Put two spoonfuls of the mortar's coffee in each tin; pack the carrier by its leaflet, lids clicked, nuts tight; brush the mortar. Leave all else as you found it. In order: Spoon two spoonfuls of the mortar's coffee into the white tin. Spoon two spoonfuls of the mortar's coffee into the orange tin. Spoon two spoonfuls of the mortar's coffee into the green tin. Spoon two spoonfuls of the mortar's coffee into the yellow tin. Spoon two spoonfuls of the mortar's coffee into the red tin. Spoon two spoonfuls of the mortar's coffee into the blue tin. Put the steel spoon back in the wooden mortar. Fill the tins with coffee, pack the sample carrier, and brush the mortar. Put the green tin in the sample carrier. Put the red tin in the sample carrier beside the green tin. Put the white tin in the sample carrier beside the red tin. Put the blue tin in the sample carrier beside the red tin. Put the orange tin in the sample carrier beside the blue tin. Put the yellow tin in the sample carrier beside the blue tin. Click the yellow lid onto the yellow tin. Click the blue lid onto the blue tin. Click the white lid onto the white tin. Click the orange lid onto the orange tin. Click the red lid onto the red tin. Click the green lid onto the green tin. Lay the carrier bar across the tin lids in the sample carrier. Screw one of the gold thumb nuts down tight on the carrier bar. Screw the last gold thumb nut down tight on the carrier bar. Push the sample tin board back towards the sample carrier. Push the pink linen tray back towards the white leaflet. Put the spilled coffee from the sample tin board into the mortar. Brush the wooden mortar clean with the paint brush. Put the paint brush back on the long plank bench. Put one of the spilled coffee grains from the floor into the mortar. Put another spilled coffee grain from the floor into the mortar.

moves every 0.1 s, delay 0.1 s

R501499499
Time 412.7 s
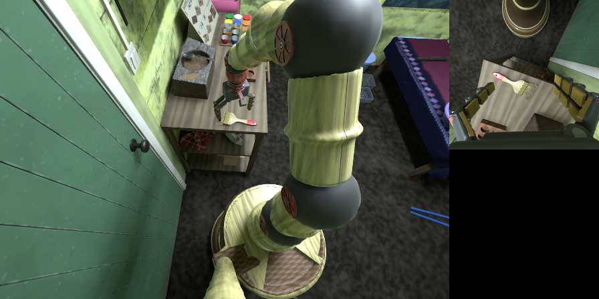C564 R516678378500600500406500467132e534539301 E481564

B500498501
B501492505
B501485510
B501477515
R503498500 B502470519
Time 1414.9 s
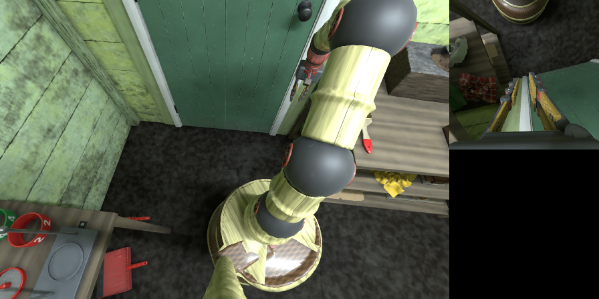C564 R586685401500600500404500528024e558551322 E475564

R455542489500492500500
R455543491500492501500
R457545493501492501500
R458547494501492501500
R459547497501491501500
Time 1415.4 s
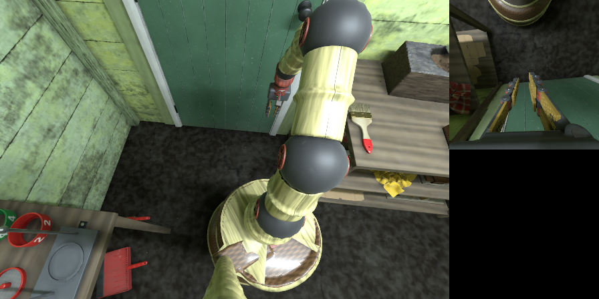C564 R561710396501600500401501513024e550560332 E475564

R460548499500491500500
R461550500500492500500
R462550500501492501500
R463550498501492501500
R464550498501493501500
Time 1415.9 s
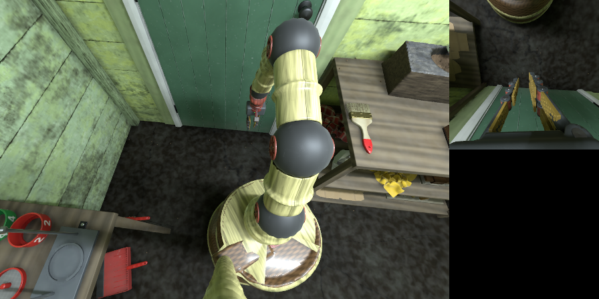C564 R540738396501600499400501497024e538579346 E475564

R464552497501493501500
R466553497501493501500
R468553496501493501500
R470554495501493501500
R471556495501494500500
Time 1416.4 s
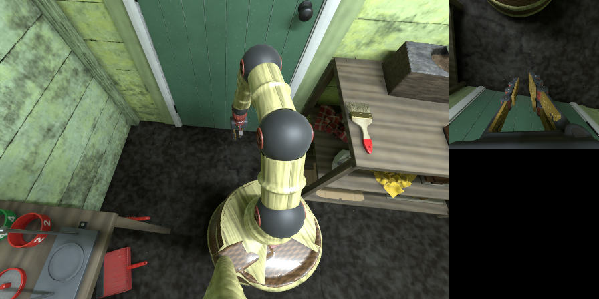C564 R522767394501600499401500484024e525603356 E475564

R473557495502494500500
R476557495502495501500
R480558495501496501500
R483559497501496501500
R488561497501497501500
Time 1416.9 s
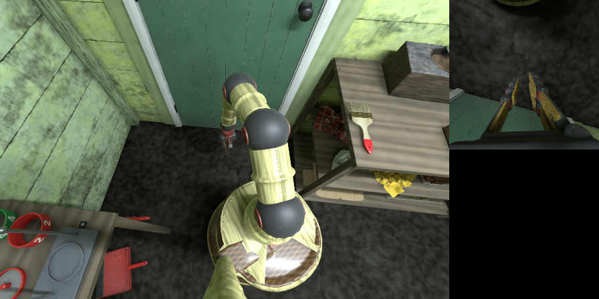C564 R509800391501600499403501474024e515634360 E475564

R493562499
R497563500
R500562501
R501557501
R501549501
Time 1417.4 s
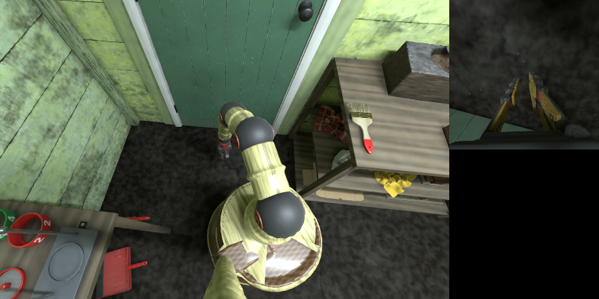C565 R506831390501600499404500473024e514662359 E475564

R501535501
R501520501
R500508503
hold
hold
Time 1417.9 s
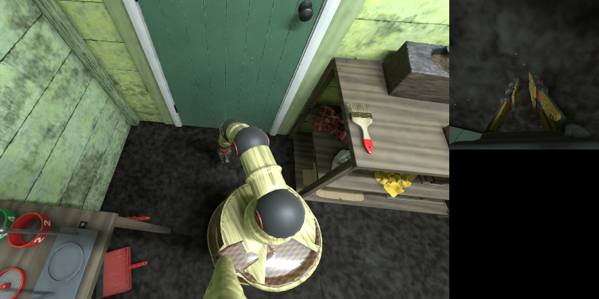C564 R506849391500600500404500473024e515681355 E475564

hold
hold
hold
R501498501
hold
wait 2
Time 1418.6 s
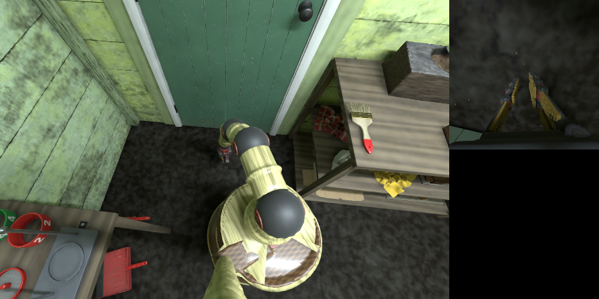C564 R506849391500600500404500473024e515681355 E475564

R501502498500504500534
R503507494500510500500
R507514488500519500500
R510520484500528500500
R512525479500534500500
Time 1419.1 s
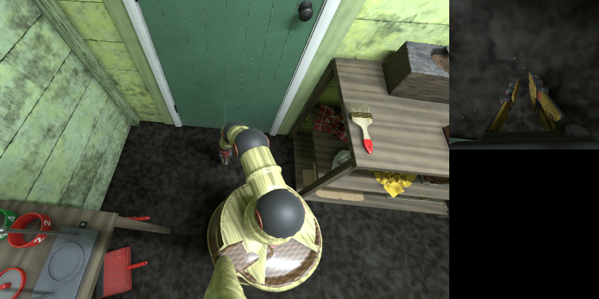C564 R509855387500600500400500500028e517687353 E475564

R511526480501534501500
R508522486501523501500
R504517494500509500500
R501512499500502500500
R500510499
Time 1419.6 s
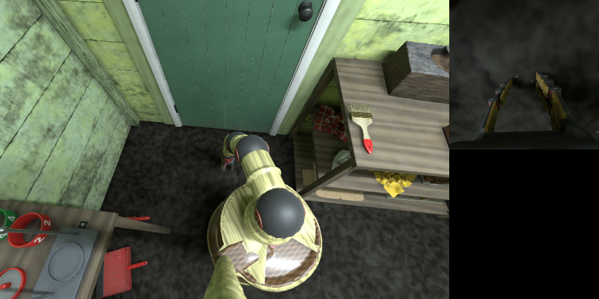C564 R512866381500600500406500534058e520697348 E475564

R500505499
hold
hold
R500499500
R500497500
R499497500
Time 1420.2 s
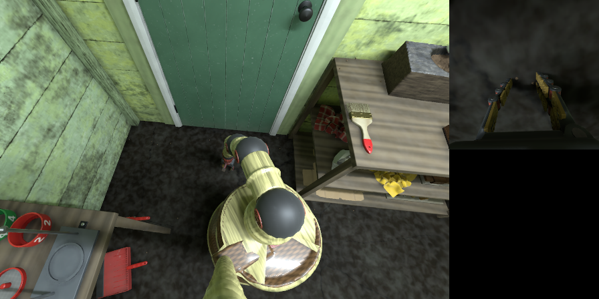C564 R512868381500600500406500535058e520700347 E475564

R498498499
R498500499
R500502500
R500502500
hold
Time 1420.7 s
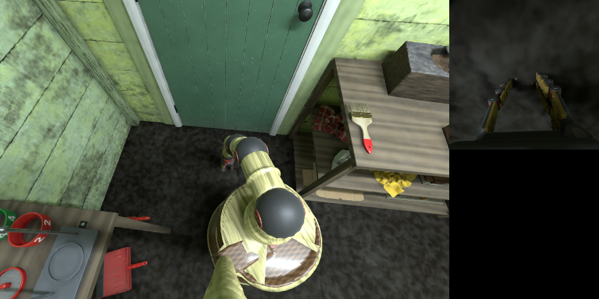C564 R511868381500600500406500535059e519700347 E475564

hold
R500502500500500500490
R500502500500500500490
R500502500501500500490
hold
R501503500500500500490
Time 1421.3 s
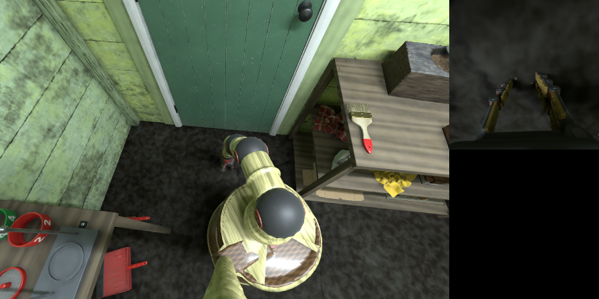C564 R511868381500600500406500534050e519700347 E475564

R501503499500500500490
R501503499500500500490
R500503499500500500490
hold
R501503499500500500460
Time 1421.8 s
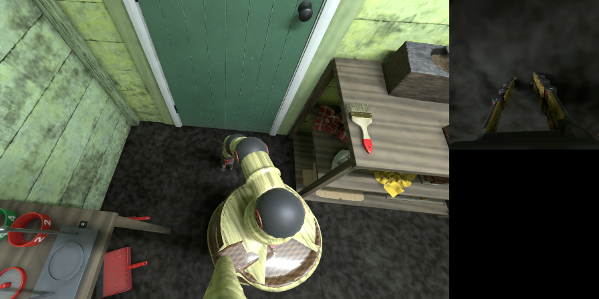C564 R511868381500600500406500534044e519700347 E475564

hold
hold
R501503497
hold
hold
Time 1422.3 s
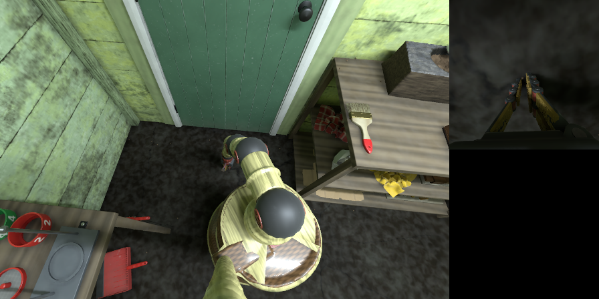C564 R511868381500600500406500534006e519700347 E475564

R500500499500500500497
R500498500
hold
R500498500500500500509
hold
hold
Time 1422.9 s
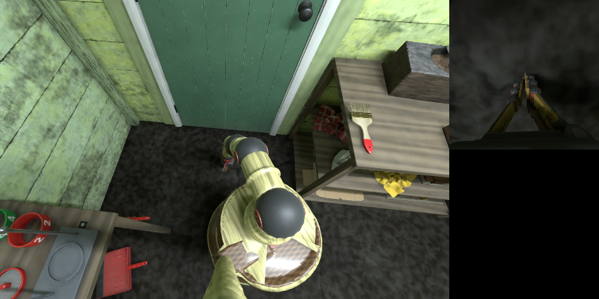C564 R511868381500600500406501534000e519700346 E475564

hold
hold
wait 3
R500499500500500500523
hold
hold
